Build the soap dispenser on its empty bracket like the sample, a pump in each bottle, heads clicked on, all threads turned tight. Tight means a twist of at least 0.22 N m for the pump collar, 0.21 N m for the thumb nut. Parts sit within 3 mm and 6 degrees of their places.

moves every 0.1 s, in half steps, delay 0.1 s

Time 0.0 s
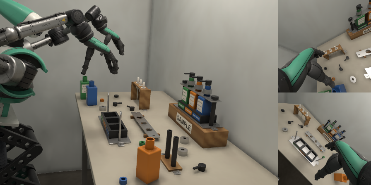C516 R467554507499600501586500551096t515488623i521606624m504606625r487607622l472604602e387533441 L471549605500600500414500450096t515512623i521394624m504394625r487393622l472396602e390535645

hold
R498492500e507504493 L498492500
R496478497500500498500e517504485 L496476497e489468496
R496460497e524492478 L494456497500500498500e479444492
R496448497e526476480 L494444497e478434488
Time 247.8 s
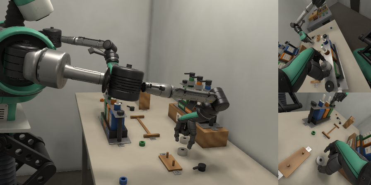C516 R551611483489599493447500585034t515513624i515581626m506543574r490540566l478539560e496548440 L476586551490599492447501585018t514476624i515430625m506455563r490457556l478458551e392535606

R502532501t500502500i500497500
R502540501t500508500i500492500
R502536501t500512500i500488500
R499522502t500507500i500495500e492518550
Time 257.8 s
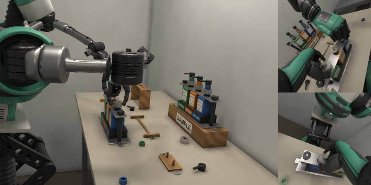C516 R486587515501599488401499487022t515520625i515573626m506543574r490540566l479539560e497538447 L476586551496599489405500532022t515479624i515427626m506457574r490460566l478461559e385512604

R500500500501496498500t501516497i502484497l501500497 Li500504499e498516506
R500498500501502498500t500512498i501489498m500500497r500500497 Lt501493498i501508498m500500498r500500499l501500499
R500498500500520500500t500512498i501489498m500500497r500500497l501501497 L502500501500520500500t501487497i501512497m500500497r500500497l501500497
R500500500500542500500m500500497 L502500501500544500500t501486497i501513497m500500497
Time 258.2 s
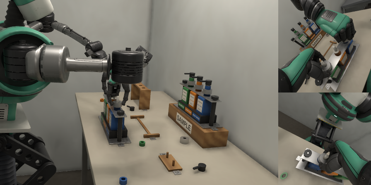C516 R486587515503599488402500480018t515523624i516570625m506543571r490540563l479539557e497537448 L476587551497599488403500524019t515477624i515429625m507457574r490460565l479461559e384514605

R502500501500564500500i501488497m500500497r500500497e502500444 L501500498500566500500t501486497i502514497m500500497r500500497e515566514
R502500501500580500500t502513497m500500497r500500497l500500498 L501500498500582500500m500500497r500500497l501500498e527594513
R503500499502590501500m500500497l500500498 L502500501500592500500m500500497l501499498
R501500498503600499500t502514497i501488497m500500497r500501498l500500498e488498400 L502500501500604500500t500486497m500500497r500500497l500500498
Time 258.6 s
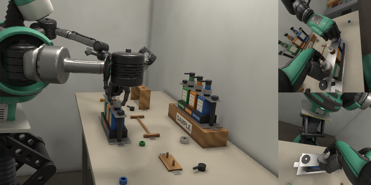C516 R486587515498599487403500522018t515523624i516570625m506543567r491540560l479540554e497538438 L477587551492599491423499563018t516476624i515430625m507457569r490460562l479461556e387527607

R502500497503610499500i501487497l500501498 L502500497500612500500m500500497l500500498
R502500497502614501500m500501498r499501499e473484397 L500500496498616499500m500500497r500499497l500500498
R502500497502612501500 L499500497500614500500
R502500497503602499500m500501499r499501499l500501499 L500500500500606500500m500499498l500499498
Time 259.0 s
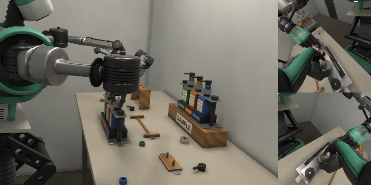C516 R486587515490599493447500585018t515523624i515570625m506543564r490541558l479541552e493536417 L477587550488599499491500600018t515476624i516429625m507457566r490460559l479460553e404535601

R500500496501592498500 L499500497502596501500e576490442
R499500497500588500500 L499500497502592501500m500499498r499499499l500499499
R499500497502588501500m500501499r500502499 L500498500503590499500e553486446
R499500497502586501500e499514497 L500500500503588499500e541478450
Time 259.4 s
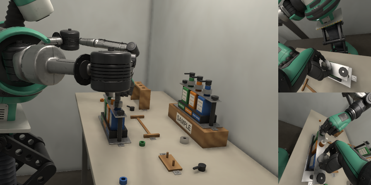C516 R486587514488599501514500599019t515523624i515570625m506544563r490541557l478542551e488533406 L477587550490599506559501580018t515476624i516429625m507456563r490459557l479459551e420535589

R501500498500578500500 L498498499503578499500r500499499l500499499e533460457
R501500498501564498500e510518521 L498498499502562501500e524460466
R501498498501536498500 L499498502500536500500
R500498500500514500500
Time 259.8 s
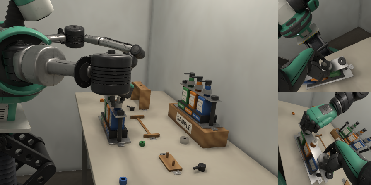C516 R486587514491599509566499575019t516524624i515570625m506545562r490543556l478542551e489536407 L477587550496599511594500533018t515476624i516429625m507455563r490458556l478458551e428528580

hold
L500500500
Rt500510498i501490498 Lt501490498i501511498
Rt500503499i500497499 Lt500497499i500504499
R501500498t500499500i500501500 Lt500501500i500499500
Rt500499500i500501500 Lt500501500i500499500
R500500500500496500500t500498500i500502500 L500500500500496500500t500502500i500498500
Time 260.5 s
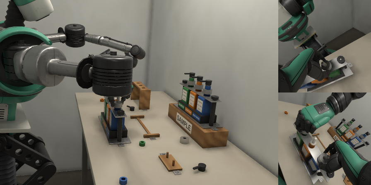C516 R486587514491599508568500573021t516522624i515572625m506545562r490543556l478542551e490536408 L477587550496599511595500531020t515477624i515428625m507455563r490457556l478458550e428528580

R500500500500476500500t500498500i500502500 L500500500500476500500t500502500i500498500
R500500500499452502500t500494500i500505500m500499502r500499501l500499501 L500500500500452500500t500506500i500495500m500500502r500501501l500501501e485502519
R500500500497432501500m500499506r500499502 L502500501500430500500m500501506r500503503l501503503
R499498502500418500500t499496500r500498506l500499504 L501498503500416500500i500498500r500502506l500501504
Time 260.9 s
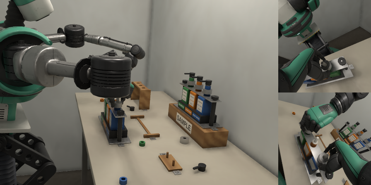C516 R486588514490599506555500584025t516520624i515575625m506545563r490543556l478542551e488536405 L477587550495599511588500547024t514480624i515425625m507455563r490458556l478458551e427528582

R499498502500410500500m500500506r500499504l500499504 L500500504500408500500m500500506l500501503e453500551
R501498503500408500500m500500506r500499507l501499506 L500500504500406500500m500500506r500500503l501500505
R499500502500408500500l501499504 L501498503498406499500r500500502l501501504e431492556
R499500502500400500500m500499504r500499504l501499504 L499500502498398499500m500500503r500500502l501501504
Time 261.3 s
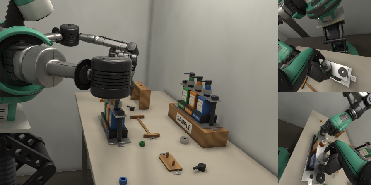C516 R486587514488599498495501600030t515516624i515578625m506544570r490541562l478540556e489537407 L477587551489599506542500591029t514484624i515423625m507456571r490460562l478460555e417529592

R499500502500390500500l500500502 L498500503501388498500r500500502l500500502e405480555
R496500502499386502500r500500501 L497500505501384498500r500500502
R496500502499388502500e523508605 L496498502499386497500r500500502l500500501e405466534
R496498502500398500500 L496496500499398497500
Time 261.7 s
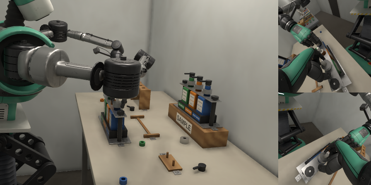C516 R486587514492599491427500568029t515516624i515578625m506543574r490540566l478539559e495540423 L477587551488599497464499593029t514484624i515423625m507456574r490460564l479461559e399525603

R498498499500410500500 L497496498499410497500e443446504
R499500497498420499500t500504500i500496500 L498498496498418499500t501496500i500504500
R500500500498430499500t500510500i500491500e501492562 L498498499498428499500t501491500i500505500e478454493
R500500500498446499500t500503500i500497500 L498498499500444500500t501494500i500505500e485482497
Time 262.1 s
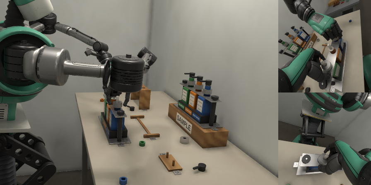C516 R486587514499599488400499500027t515517624i515576625m506543574r490540566l478539559e497541444 L476587551495599489410500543026t515482624i515425625m507456574r490460566l479461560e385513604

R500500500498472499500t501508499i501493499m500500498r500500498l501500499 L498498499500468500500t500496500i500505500
Rt501512498i501488498m500500497r500500497l501500497 Lt500501500i500501500e498508503
R500500500501498498500i501488498m500500497 Lt500495499i500506499r500500499l500500499
R500500500501506498500t500512497i501488497m500500497r500500497 L500500500500508500500t501489498i501511498m500500497r500500497l501500497e498518506
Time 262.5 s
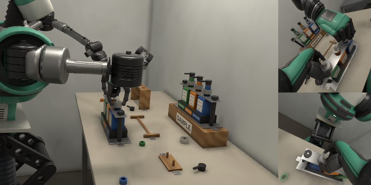C516 R486587514502599488402500482019t515523624i516571625m506543573r490540565l479539558e497540448 L476587551497599488403500525021t515478624i515428626m507456574r490460566l479461560e384513604

R500500500500528500500t500513497i501487497m500500497r500500497l501500498 L502500501500530500500t501486497i502514497e501530510
R500500500500552500500m500500497l501500498 L502500501500552500500m500500497r500500497l501499497
R501500498500572500500t502514497m500500497r500500497l500500498 L503500499500572500500t501485497i502514497m500500497r500500497l501500497
R501500498502582501500i502487497m500500497l500500498e499500423 L501500498500584500500m500500497e533592507
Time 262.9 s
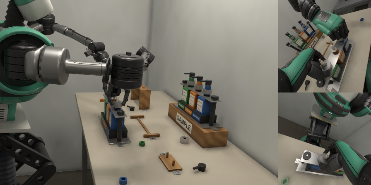C516 R486587515500599488400500501018t514523624i515570625m506543569r490540561l479539555e497540443 L476587551495599489410500544019t515477624i515429625m507456571r490460563l479461557e385518606

R503500499502594501500t503515497i502486497m500500497r500501497l500500498 L501500498500598500500m500500497r500500497l500500498
R503500499501604498500m500500497l500501498 L502502501500608500500m500500497r500499497l500500498
R502500497501612498500e477490395 L502500497500616500500
R503500495503614499500t502514497m500501498r500501498l500501499 L500500496500618500500t500487497m500500497r500499498l500499498
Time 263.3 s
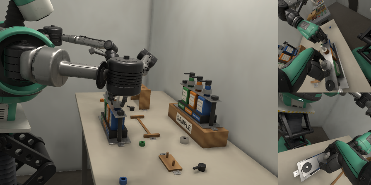C516 R486587515493599490423501563018t515524624i515570625m506543565r490541558l479540553e496540425 L477587551489599495459500591018t516476624i515429626m507456567r490460559l479461554e396533605

R503500495503608499500 L499500497500612500500e593506444
R502500497503598499500 L499500497500602500500e580492442
R500500496503592499500m500501499r499501499l500501499 L498500499502596501500m500499498r499499499l500499499
R500502496500592500500 L498500499502594501500e560490444
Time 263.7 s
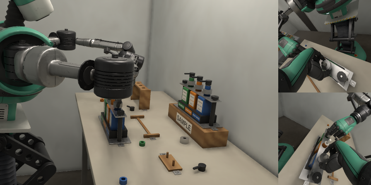C516 R486587514488599498490500599018t515524624i516570625m506544563r490542557l478541552e490537408 L477587550489599504537501593018t515476624i515429626m507456564r490459557l479460552e415535594

R499502497500592500500 L498500499502592501500
R499500497500582500500e503508507 L498500499502584501500i502515496r500498499l500499499e540468452
R499500497500570500500 L499500502500570500500e528454461
R502500497500548500500 L499498502500546500500
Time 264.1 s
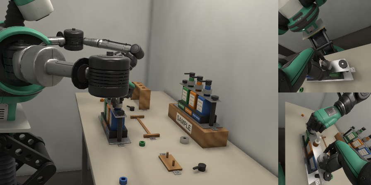C516 R486588514489599506551500586018t515524624i515571625m506545562r490542556l478542551e488536405 L476587550494599510586500550019t515476624i515429626m507455563r490458556l478459551e426532583

R501500498 L499498502500520500500
R501500498498506499500
hold
hold
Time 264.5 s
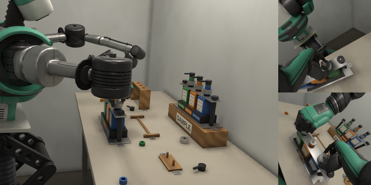C516 R486588514491599509568499573018t516524624i516571625m506545562r490542556l478542551e489537407 L476587550496599511595500531019t514476624i515429625m507455563r490457556l478458551e428528580

Rt500512497r500501500 Lt503487497i502514497
Rt500506499i501493499 Lt502494499i501507499
Rt500499500i500501500r500499500 Lt500501500i500499500
Rr500499500
R501500498497496501500t500498500i500502500 L500500500500496500500t500501500i500499500
R500500500497476501500t500498500i500502500 L500500500500476500500t500502500i500498500
R500500500500452500500t500497500i500503500 L500500500500452500500t500503500i500497500e485500519
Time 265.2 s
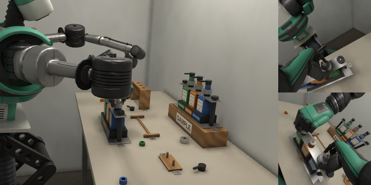C516 R486588514491599508568500573021t516522624i516573626m506545562r490542556l478542551e489537407 L476587550496599511595500532021t514478624i515427625m507455563r490457556l478458551e428528580

R500500500500432500500t499494500i499504500m500499505r500498502l500499501 L499500502500430500500t501506500i500495500m500501505r500501502l500501501
R499500502500418500500t499495500m500499506r500499506l501498505 L501498503501416498500i500497500m500502507r500502506l501502505
R500498504500410500500m500500506r500499505l500499504 L501498503501408498500m500501508r500502504l500502504e450498551
R500498504500406500500m500500506l501498504 L499500502500406500500m499500506r500503504l501501506
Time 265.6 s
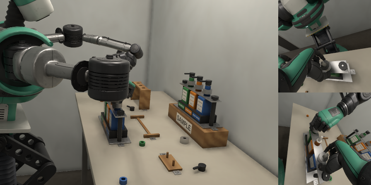C516 R486588514488599503528501596028t516517624i515577626m506544566r490540558l478541553e488537404 L477587550492599509570500571028t514483624i515423625m507456567r490458558l478459552e423529586

R501500503500404500500m500500505r500500502l501498503 L499500502498402499500m499500504r500501505e430494557
R498500503500396500500m500499504r500500502l501499503 L499500502498396499500m500500503l501501504
R498498503500390500500r500500502 L500498504498388499500l500500502e405484555
R496500502499386502500m500500501r500500502 L498500503499384497500r500500502l500500501
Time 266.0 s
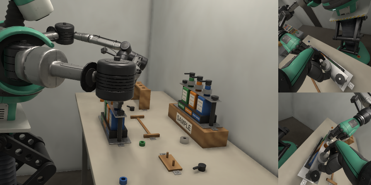C516 R486587514489599495459500591029t516516624i515578626m506544573r490540563l479538557e492540413 L477587551487599501506499600029t514484624i515423625m506457573r490460564l479461558e409528598

R496500502499388502500m500500501r500500502l500500501e523506605 L496498502499386497500r500500501e406464532
R496500502500398500500r500500502l500500501 L496498500499398497500
R498498499499410497500 L498498499498410499500e447444501
R499500497498420499500t499505500i500494500 L499498497498420499500t500495500i500505500e464444493
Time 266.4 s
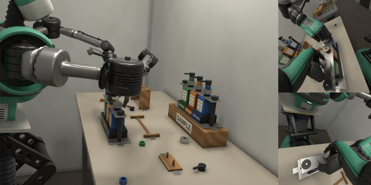C516 R486587515495599489406499534029t516516624i515578626m506543574r490540565l479539559e497542434 L476587551491599492431499573029t514484624i515423625m507457574r490460566l478461559e390521605

R499500497498432499500t499510500 L498498499500430500500t500490500i500510500e477458492
R498500499498450499500t500505500i500494500 L497498498500448500500t501496500i501504500e489482495
R500500500498476499500t500504500i500494500 L498498499500474500500t501492499i501508499m500500498r500499498l501500498e494502501
Ri500495499 Lt502489498i502512497m500500497r500500497
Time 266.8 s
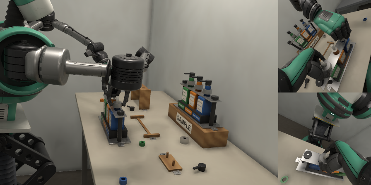C516 R486587514501599488401500485020t515523624i515573626m506543574r490540566l479539559e497541446 L476587551496599488405500531021t514478624i515428626m507457574r490460566l478461559e384512604

Rt500508498i501491498m500500498r500500499l500501499 Lt501487497i501513497m500500497l501500497e500514504
R500500500501510498500t501514497i502487497m500500497r500500497l501500497 L501500498500510500500t501485497i501514497m500500497r500500497
R500500500501532498500t501515497i502487497m500500497l501501497 L500500500500532500500m500500497r500500497l500500498
R500498500500556500500t501515497i502485497m500500497r500500497 L502500501500558500500t501486497m500500497r500500497l500500498e513556513
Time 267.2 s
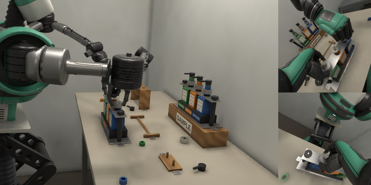C516 R486588514502599488401500485019t515523624i515570625m506543573r490540565l479539558e497541447 L476587551496599488405500530019t515477624i515429625m507457571r490460563l479461556e384515605

R501500498500576500500m500500497r500500497l501501498 L503500499500578500500m500500497r500500497l500500498e525586513
R503500499502588501500m500500497l500500498 L503500499500590500500m500500497l500499498e543588504
R503500499502598501500i501485496m500500497r500500497l500500498 L500500500500600500500t499491498i501510498m500500497r500499497l500499498
R502500497503608499500e483490397 L499500497500610500500t499490498i502512497m500500497l500499498
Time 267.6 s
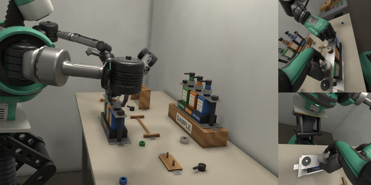C516 R486587515496599488406500535018t514523624i516570626m506543569r490540561l479540555e497542434 L476587551491599492432500574018t516476624i515429625m507457567r490460559l479460554e389530607

R503500495501614498500t503515496m500500497r500501497l500501498 L502500497500616500500t499489498i502514497l500499498
R503500495503614499500 L501500498500616500500t499490498i502512497m500499498r499499499e601512446
R502500497503606499500t502514497m500500497r500501498l500501498 L499500497500608500500t499489497i502513497l500499499
R502500497503600499500 L499500497500602500500t499490498i502512498m500499499r500499499e579486439
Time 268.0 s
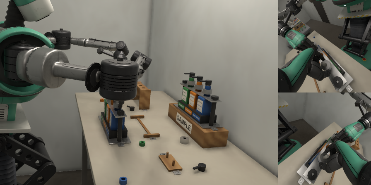C516 R486588514489599494461501592018t515524624i515571626m506544565r490541558l479541553e492539413 L476587551488599500508500600018t516476624i514429625m507456564r490459557l478459552e408536599

R502500497501596498500 L498500499502598501500t499492498i502510498r500498499
R500500496500592500500m500501499r500501499l500501499 L500498500502594501500t499490498i502512498
R500500496500588500500 L498498499502590501500t499492499i502511498e547482449
R502500497501578498500e505510510 L498498499500578500500t499495499i501507499e534460458
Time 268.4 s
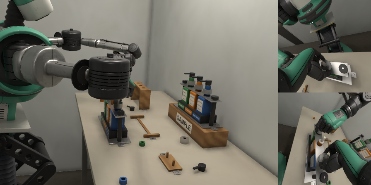C516 R486588514488599503530501596018t516524624i515571625m506544563r490541557l478541551e488537404 L476587550492599508572500570019t515476624i515429625m507455563r490457556l478458551e423535587

R502498497501562498500t500513497r499501499 L497498501500562500500m500500501r500500501l501500501e521458468
R502498497501536498500 L499498502500536500500m500500502
Lr500501501l501501501
R501500498498502499500
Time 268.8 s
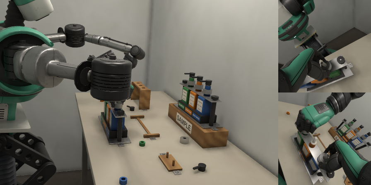C516 R486588514491599509568500574018t516524624i515571625m506544563r490542556l478542551e489538407 L476587550496599511595500531020t515477624i515429625m507455564r490457557l478458552e428528580

hold
Rt499510498i502488498 Lt500496499i501505499
Rt500503499i501496499 Lt500499500i500502500
Rt500499500i500501500 Lt500501500i500499500
Rt500499500i499501500 Lt500501500i500498500
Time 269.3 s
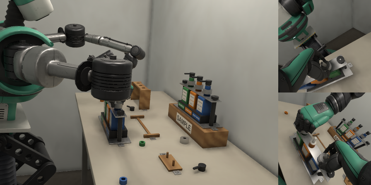C516 R486588514491599509568500573019t516523624i515571626m506544563r490543556l478542551e489538407 L476587550496599511595500531021t514478624i515429626m507455565r490458557l479459552e428528580

R501498498498496499500t500498500i500502500 L501500498500496500500t500502500i500498500
R501498498498478499500t500498500i500502500 L501500498500476500500t500502500i500498500
R500500500498454499500t500494500i500505500m500500502r500499501l500499501 L500500500500450500500t500505500i500495500m500500501r500500501l500500501e484504521
R499502502499430502500t499494500m500499506r501497503 L499500502500426500500i500496500m500501505r500502503l500502502
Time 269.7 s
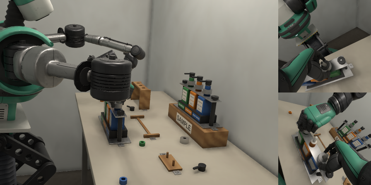C516 R486588514491599507560500580023t516521624i515574626m506544563r490543556l478542551e489538406 L477587550495599511591500542024t514480624i515426626m507455565r490458557l479459552e428528580

R501500503499416502500t499496500m500498507r500498506l500499504 L501500503500412500500m500500506r500502506l500501505e459500545
R502498504500410500500m500499507l501497505 L501500503500404500500m500500506l500501504
R500498504500406500500m500500505r500500503l501498506 L501498503500402500500t501501500m500500505r500500504l500500503
R498500503500402500500m500501504r500500502 L499500502500400500500r500500502l501501502e427490558
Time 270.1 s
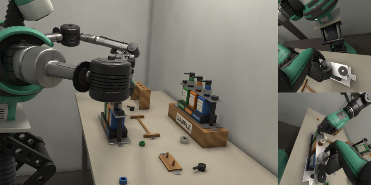C516 R486588514488599500503501600029t516516624i515578626m506543571r490540561l478539555e488538405 L477587550489599506547500588029t514484624i515422626m507456571r490460563l478461557e420529589

R498498503500396500500r500500502l500501503 L498500503501392498500r500500502l500500502
R498498503500390500500r500500502l501500502 L498500503499386497500r500500502e399482557
R496500502499388502500r500500502 L498498503499384497500l500500501
R496500502499392502500r500500502 L498498503498388499500e410460530
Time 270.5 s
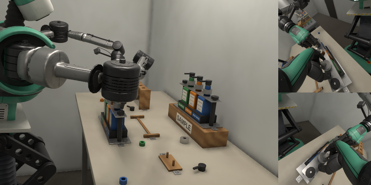C516 R486588514491599492433500574029t516516624i515578626m506544574r490540564l479539559e494541418 L477588551488599497470499595030t515484624i515422626m507456574r490460565l478461559e402526601

R496500500500404500500r500500502 L497498501498400499500
R498498499500416500500 L497496498499412497500
R498500499498426499500t499505500i500495500e504494571 L498498496501422498500t500496500i500505500
R498500499498434499500t499510500i500494500 L497498498500430500500t500490500i500506500e484448485
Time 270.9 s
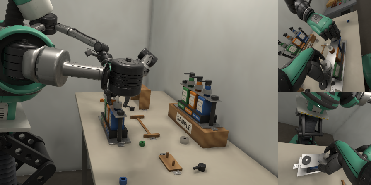C516 R486588514497599488401499515029t515516624i515578626m506544574r490540566l479539560e497543437 L476587551494599490415500552029t515484624i515422626m507456574r490460566l478461559e387517605

R500500500498450499500t500505500i501494500 L498500499498446499500t500490500i500506500e490480494
R500500500500474500500t500504500i500493500 L500498500498470499500t500496500i500506500
Ri500496499 Lt500501500i500503500e498508503
Rt500508498i500492498m500500499r500500499l500500499 Lt500496499i501508498m500500499r500500499e498514506
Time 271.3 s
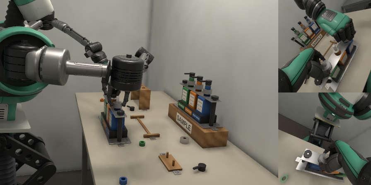C516 R486588515501599488401499485020t515522625i515571626m506544574r490540566l479539560e497542447 L476587551498599487403501523020t515477624i515428626m507456574r490460566l478461559e384511603

R501500498499508497500t501514497i502488497m500500497r500500497l500500497 L501500498502510501500t501488497i502512497m500500497r500500497l501500497e498526511
R500498500501530498500t501515496i502486497l501500497 L500500500500532500500t501485497i502514497e500546514
R500498500500552500500t501515497i502486497m500500497r500500497 L501500503500556500500m500500497r500500497e506562516
R502498501500570500500t501513497i501487497m500500497r500500497l501501497 L502500501500572500500t501485497m500500497r500500497l501499497
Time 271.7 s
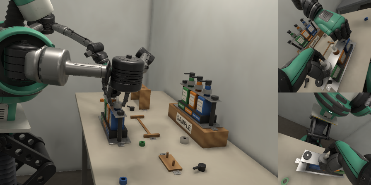C516 R486588514500599488400500500018t515524624i515570625m506544572r490540563l479539557e497542444 L476587551495599489407500538018t515476624i515430625m507456571r490460563l479461557e384517605

R503500499502578501500t501510498i501490498m500500497 L501500498500582500500t501486497i502514497m500500497
R504500498503590499500m500500497r500500497e491496414 L501500498500596500500t500487497m500500497r500500497
R502500497503602499500t501511498i501489498m500500497r500501497l500500498 L501500498500608500500i502515496m500500497r500500497l500500498
R502498497503610499500t501513497i501487497m500500497l500500498 L501500498500616500500
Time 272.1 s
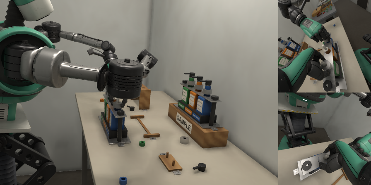C516 R486588514493599490418501557018t515524624i516571625m506544568r490540560l479540554e496543430 L476587551489599494448500586018t516476624i515429626m507456567r490460560l479460554e392528606

R504500498502612501500t501514497i501485497m500500497r500501497l500500498e472484403 L501500498500618500500m500500497r500499498l500500498e600518452
R504500498502608501500t502514497m500500497l500501498 L501500498500614500500
R502498497503600499500r500501498 L501500498500606500500e584502440
R502498497501594498500i501485496m500501498 L498500499500598500500m500499498r499499499l500499499
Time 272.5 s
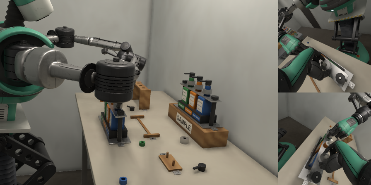C516 R486588514487599498483500599018t516524624i515571626m507544564r490541557l479540552e491540410 L477588550489599503529500596018t516476624i515430625m507456564r491459558l479460552e411533597

R502500497501592498500 L498500499502596501500
R500500496501590498500t500513497r499502499l500501500 L498500499502594501500e551494447
R502500497500580500500e505512508 L498498499502584501500r500499499l500499499e538482456
R502498497500568500500 L498498499502570501500e527466462
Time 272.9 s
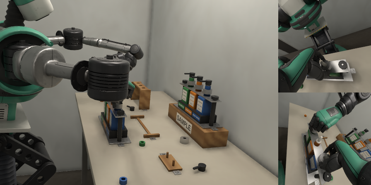C516 R486588514489599506547500588018t516525624i515571625m506545563r490542556l478541551e488537404 L476588550494599509583500555018t516476624i515430625m507455562r490459557l479459551e424533585

R504498498499544497500t500512497i502485497 L497498501502544501500
R504498498499518497500t499512497 L499498502500518500500e504482491
Rt499514497 L500498500500504500500
Ri501485496 L500498500
